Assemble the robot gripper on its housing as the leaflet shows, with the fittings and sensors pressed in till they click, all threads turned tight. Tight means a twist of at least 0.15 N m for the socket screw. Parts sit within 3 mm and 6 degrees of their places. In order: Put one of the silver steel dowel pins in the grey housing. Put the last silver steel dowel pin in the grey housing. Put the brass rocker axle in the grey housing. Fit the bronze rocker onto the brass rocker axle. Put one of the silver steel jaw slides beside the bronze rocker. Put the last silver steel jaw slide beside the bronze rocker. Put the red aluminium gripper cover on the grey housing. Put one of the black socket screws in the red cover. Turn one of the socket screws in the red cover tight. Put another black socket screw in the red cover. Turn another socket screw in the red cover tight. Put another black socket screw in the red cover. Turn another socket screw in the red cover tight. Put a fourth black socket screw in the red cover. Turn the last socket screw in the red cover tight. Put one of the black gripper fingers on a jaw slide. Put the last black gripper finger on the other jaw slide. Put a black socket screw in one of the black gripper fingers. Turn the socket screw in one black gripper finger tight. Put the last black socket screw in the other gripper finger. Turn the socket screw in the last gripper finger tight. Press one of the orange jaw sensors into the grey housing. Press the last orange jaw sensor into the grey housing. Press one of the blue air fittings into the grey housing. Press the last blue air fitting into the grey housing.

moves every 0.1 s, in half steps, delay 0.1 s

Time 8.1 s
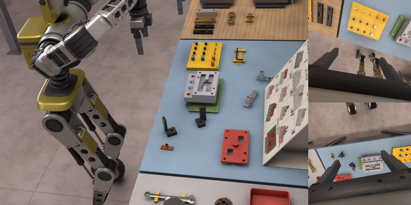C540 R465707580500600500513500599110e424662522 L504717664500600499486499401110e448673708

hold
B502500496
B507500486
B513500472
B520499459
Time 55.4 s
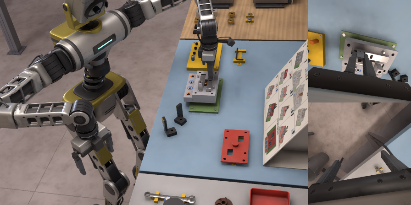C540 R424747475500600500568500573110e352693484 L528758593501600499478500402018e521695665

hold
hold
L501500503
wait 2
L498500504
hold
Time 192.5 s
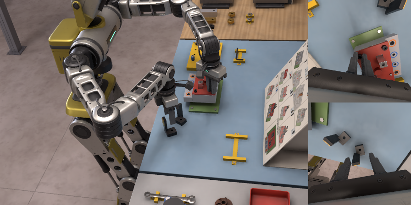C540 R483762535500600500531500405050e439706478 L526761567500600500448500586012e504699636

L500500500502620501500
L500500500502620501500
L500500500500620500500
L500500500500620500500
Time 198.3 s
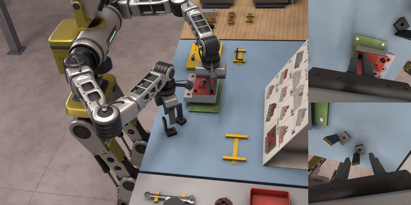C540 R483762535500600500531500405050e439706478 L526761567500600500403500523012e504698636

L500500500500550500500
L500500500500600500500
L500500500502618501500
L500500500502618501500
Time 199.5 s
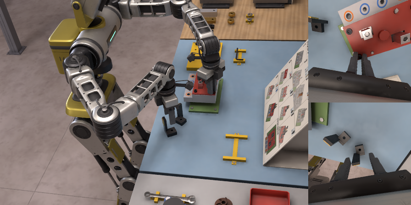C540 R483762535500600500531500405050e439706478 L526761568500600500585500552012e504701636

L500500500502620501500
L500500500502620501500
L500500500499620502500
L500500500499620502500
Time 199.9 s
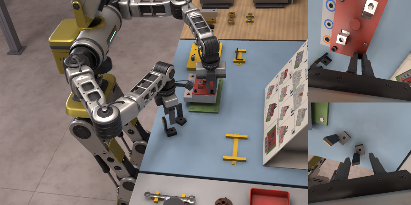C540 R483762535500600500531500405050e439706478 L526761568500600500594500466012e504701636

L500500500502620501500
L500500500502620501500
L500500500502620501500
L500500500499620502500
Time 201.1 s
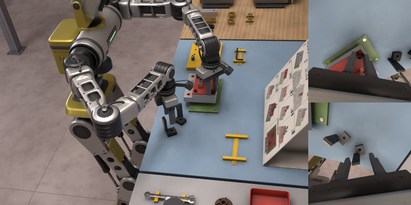C540 R483762535500600500531500405050e439706478 L526761567500600500412500453018e504703636

hold
L500500500500492500500
L500500500500450500500
L500500500501404498500
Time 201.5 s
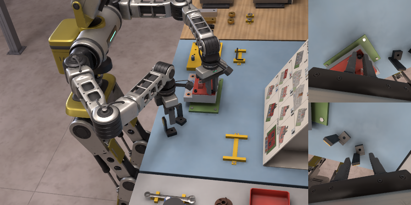C540 R483762535500600500531500405050e439706478 L526761567500600500419500441018e504703636

L500500500501384498500e499490497
L500500500498380499500
L500500500498380499500
L501500503500380500500
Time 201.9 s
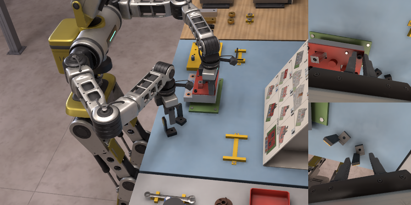C540 R483762535500600500531500405050e439706478 L526761567500600500494500400018e504701636

L500498500500380500500
L500498500499380497500
L500500500499380497500
L500500500500380500500
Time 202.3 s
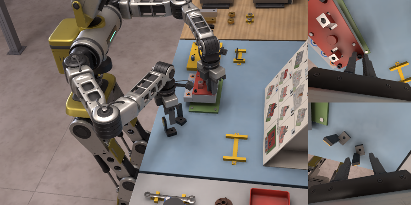C540 R483762535500600500531500405050e439706478 L526761568501600500574500433018e504701636

L500500500500380500500
L500500500498380499500
L500500500498380499500
L500500500500380500500
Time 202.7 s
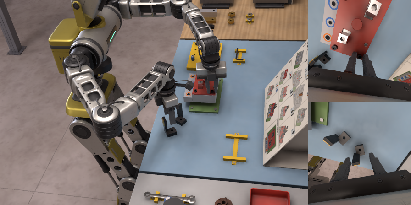C540 R483762535500600500531500405050e439706478 L526761568500600500599500516018e504701636

L500500500500380500500
L500500500501380498500
L500500500501380498500
L500500500498380499500
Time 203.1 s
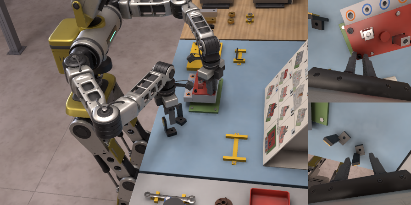C540 R483762535500600500531500405050e439706478 L526761568500600500550500587018e504700636

L500500500498380499500
L500500500500380500500
L500500500500380500500
L500500500501380498500
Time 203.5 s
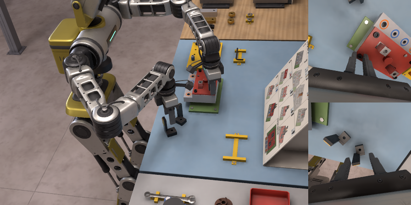C540 R483762535500600500531500405050e439706478 L526761567500600500463500593018e504700636

L500500500501380498500e498490499
L500500500500384500500
L500500500500406500500
L500500500500434500482
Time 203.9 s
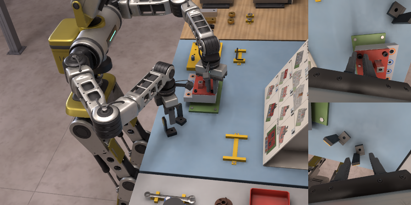C540 R483762535500600500531500405050e439706478 L526761568500600500407500537018e504698636

L500500500498466499500
hold
hold
hold
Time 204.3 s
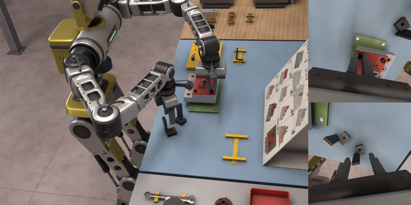C540 R483762535500600500531500405050e439706478 L526761568500600500403500523012e504698636

hold
L500500500500550500500
L500500500502600501500
L500500500502618501500
L500500500500618500500
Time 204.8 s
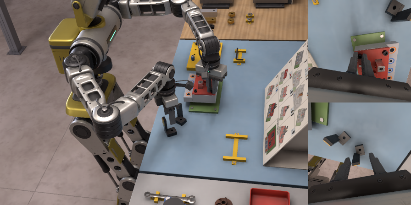C540 R483762535500600500531500405050e439706478 L526761568500600500431500572012e504699636

L500500500500620500500
L500500500502620501500
L500500500502620501500
L500500500501620503500
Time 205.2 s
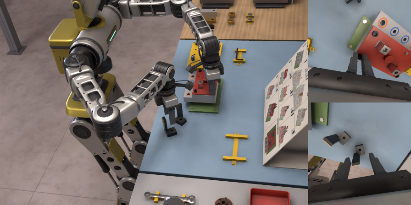C540 R483762535500600500531500405050e439706478 L526761567500600500513500599012e504700636

L500500500501620503500
L500500500500620500500
L500500500500620500500
L499500502500620500500
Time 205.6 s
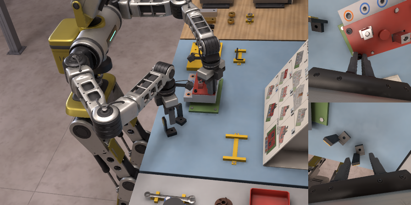C540 R483762535500600500531500405050e439706478 L526761567500600500585500552012e504701636

L499500502500620500500
L499500502502620501500
L499500502502620501500
L502500501502620501500
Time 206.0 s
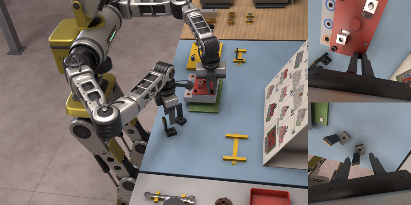C540 R483762535500600500531500405050e439706478 L526761567500600500594499466012e504701636

L502500501502620501500
L502500501502620501500
L502500501502620501500
L502500501499620502500
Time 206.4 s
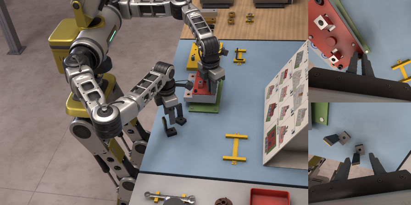C540 R483762535500600500531500405050e439706478 L526761567500600500532500405012e504702636

L502500501499620502500
L502500501502620501500
L502500501503620499500
L502500501500616500500
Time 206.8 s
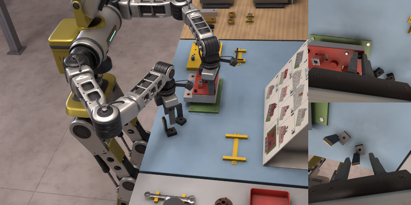C540 R483762535500600500531500405050e439706478 L526761568500600500446500416012e504702636

L500500500500592500500
L500500500500564500510
L500500500500536500506
hold
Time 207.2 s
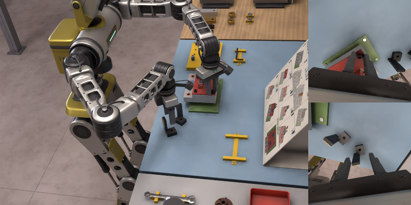C540 R483762535500600500531500405050e440706478 L526761568500600500412500453018e504703636

hold
L501500498500492500500
L500500500500450500500
L500500500500404500500
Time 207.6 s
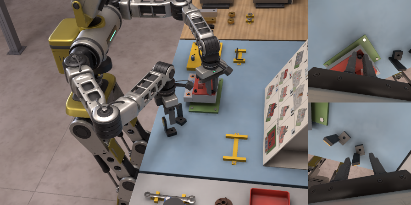C540 R483762535500600500531500405050e439706478 L526761567500600500420500441018e504703636

L500500500500384500500
L500500500500380500500
L500500500500380500500
L500500500501380498500e498490499
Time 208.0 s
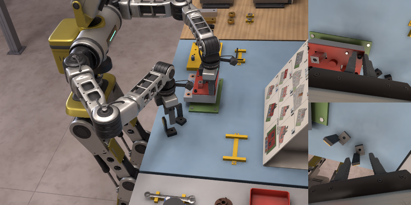C540 R483762535500600500531500405050e439706478 L526762568500600500494500400018e504703636

L500500500501380498500
L500498500498380499500
L500500500498380499500
L500500500498380499500
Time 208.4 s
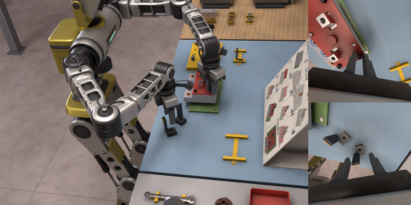C540 R483762535500600500531500405050e439706478 L526761568500600500574500433018e504701636

L500500500501380498500
L500500500501380498500
L500500500498380499500
L500500500498380499500
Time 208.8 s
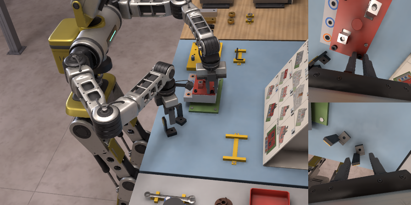C540 R483762535500600500531500405050e439706478 L526762568500600500599500516018e504701636

L500500500500380500500
L500500500500380500500
L500500500500380500500
L500500500501380498500
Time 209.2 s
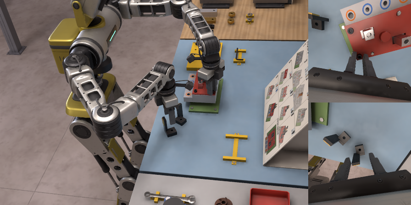C540 R483762535500600500531500405050e439706478 L526762568500600500549500587018e504700636

L500500500501380498500
L500500500499380497500
L500500500498380499500
L500500500500380500500
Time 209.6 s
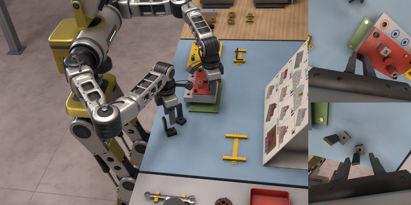C540 R483762535500600500531500405050e439706478 L526762567500600500463500593018e504700636

L500500500500380500500
L500500500500386500500e499488497
L500500500500408500500
L500498500500434500482
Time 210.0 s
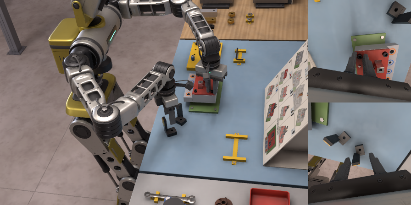C540 R483761535500600500531500405050e439705478 L526761568500600500407500538018e504698635

L500500500500464500500
hold
hold
hold
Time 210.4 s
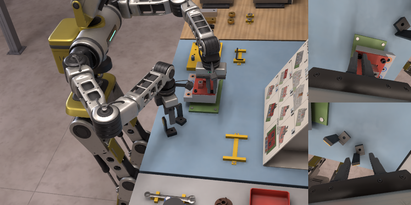C540 R483762535500600500531500405050e439705478 L526762567500600500403500523012e504698635

hold
L500500500500550500500
L500500500500600500500
L500500500500618500500
L500500500500618500500
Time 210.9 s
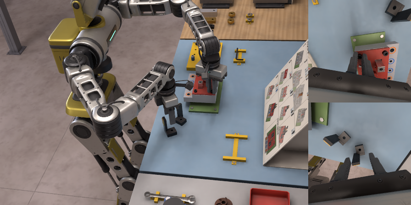C540 R483762535500600500531500405050e439705478 L526762567500600500431500572012e504699636

L500500500500620500500
L500500500500620500500
L500500500502620501500
L500500500502620501500
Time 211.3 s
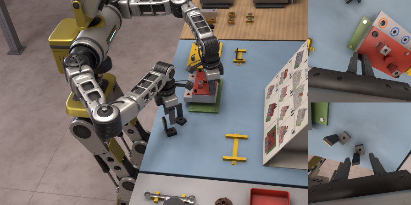C540 R483762535500600500531500405050e439705478 L526762567500600500513500599012e504700636

L500500500502620501500
L500500500502620501500
L500498500501620503500
L500498500499620502500
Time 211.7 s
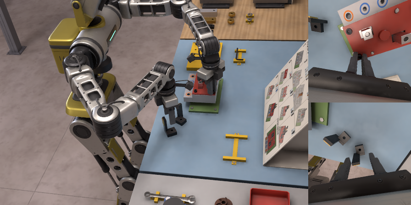C540 R483762535500600500531500405050e439705478 L526762567500600500585500552012e504701636

L500498500500620500500
L500498500500620500500
L500498500500620500500
L500498500502620501500
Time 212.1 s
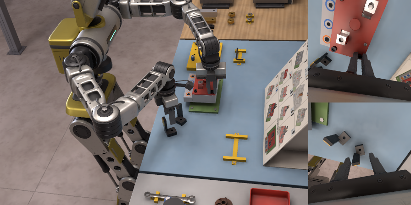C540 R483762535500600500531500405050e439705478 L526762567501600500594499466012e504701636

L500498500502620501500
L500498500501620503500
L500498500499622502500
L500498500500622500500
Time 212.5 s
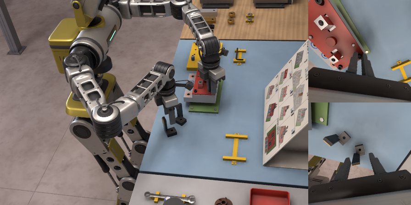C540 R483762535500600500531500405050e439705478 L526762568500600500533500406012e504702636

L500500500500622500500
L500500500502622501500
L500500500502620501500
L500500500502616501500
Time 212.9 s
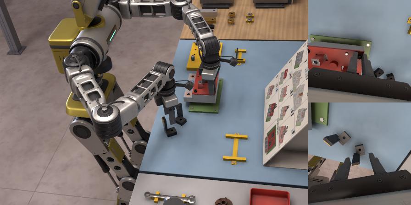C540 R483762535500600500531500405050e439705478 L526762567500600500447500415012e504702636

L499500502502594501500
L499500502500566500500
L500500500500536500500
L500500500500514500510
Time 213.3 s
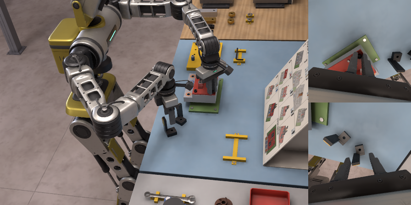C540 R483762535500600500531500405050e439705478 L526761567500600500412500452012e504702636

L500500500500504500505
L500500500500500500500
hold
L500500500
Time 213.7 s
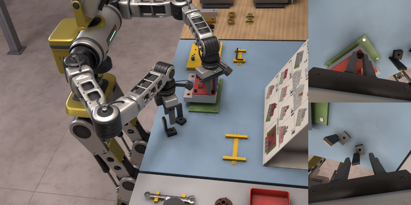C540 R483762535500600500531500405050e439705478 L526761567500600500412500453017e504702636

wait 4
L500482500
L499462506500498500511
L501452538500490500500
L503456573500482500500
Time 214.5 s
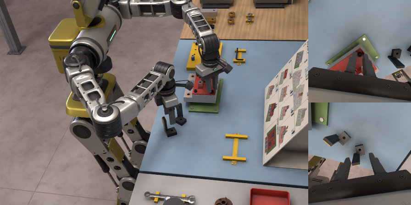C540 R483762535500600500531500405050e439705478 L526756569500600500412500452028e505699640

L504472602500474500500
L504488615499468502500
L505500620501468503500
L504504622502468501500
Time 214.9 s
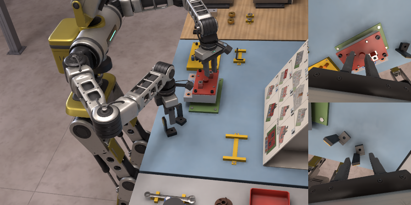C540 R483762535500600500531500405050e439705478 L527751591501600499424500435028e506697663

L504510622502466501500e474498609
L504516622500468500500
L503520619499468502500
L503524619501468503500
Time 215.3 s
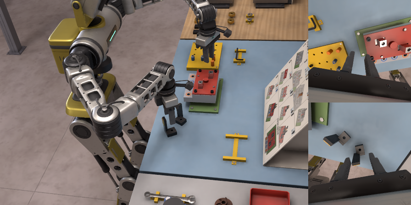C540 R483762535500600500531500405050e439706478 L528754617501600500441500419028e498698686

L505524620502468501500
L503524619502468501500
L503524619500468500500
L505524618500470500500
